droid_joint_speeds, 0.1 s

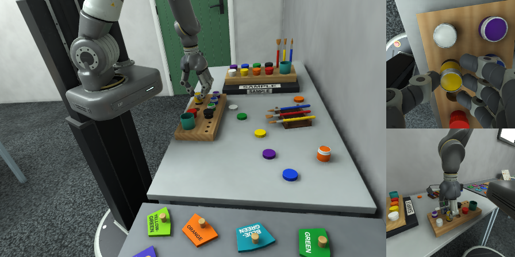R joints -35 28 45 137 -51 34 92, 142 353 89, 0 0 -100, 96 27 0, 29, tips 0 -26 176, 30 21 177, 0 26 179, -30 21 177. Torso joints 779. Base. Camera 827 -374 530, -61 59 -53, 75 65 -14

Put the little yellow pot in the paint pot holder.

[-0.12, 0.01, -0.10, 0.01, -0.09, -0.05, 0.14, 0.91, 0.000, 0.000, 0.000, 0.000, 0.012, 0.000, 0.000, 0.000, 0.000, 0.000, 0.000, 0.000, -0.001, 0.000, 0.000, 0.00]
